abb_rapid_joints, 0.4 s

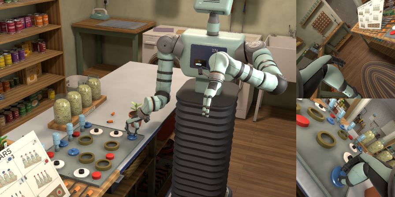R joints 9 1 -5 106 15 -139 132, 381 -298 36, 0 0 -100, 9 -100 0, 14, tips 13 25 105, 18 52 106, 4 51 105. L joints 71 39 -42 98 85 -117 96, 555 109 322, 0 0 -100, -100 0 0, 81, tips 13 10 103, 18 -89 104, 3 -90 105. Torso joints 315. Base. Camera 1834 340 901, -86 -33 -39, -36 93 2
T_ROB_R: MoveAbsJ [8.6,1.0,-5.2,106.1,15.4,-138.7,132.5], vmax, fine, tool0;
T_ROB_R: g_MoveTo 13.6;
T_ROB_R: Set_thumb [13.1,25.3,104.8];
T_ROB_R: Set_index [17.8,51.6,106.0];
T_ROB_R: Set_middle [3.5,51.5,105.4];
T_ROB_L: MoveAbsJ [70.6,39.2,-41.9,97.6,84.8,-117.3,95.6], vmax, fine, tool0;
T_ROB_L: g_MoveTo 80.6;
T_ROB_L: Set_thumb [12.7,10.3,103.3];
T_ROB_L: Set_index [17.8,-89.0,104.3];
T_ROB_L: Set_middle [3.5,-89.5,105.3];
Set_torso [314.9];
Set_base [0.0,0.0,0.0];

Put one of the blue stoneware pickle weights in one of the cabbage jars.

T_ROB_R: MoveAbsJ [8.0,0.0,-3.6,109.3,15.4,-141.4,131.1], vmax, fine, tool0;
T_ROB_R: g_MoveTo 0.0;
T_ROB_R: Set_thumb [13.1,29.3,103.4];
T_ROB_R: Set_index [17.8,48.5,104.3];
T_ROB_R: Set_middle [3.5,51.7,104.5];
T_ROB_L: MoveAbsJ [70.6,39.2,-41.9,97.7,84.8,-117.4,95.6], vmax, fine, tool0;
Set_base [-0.1,0.0,0.0];
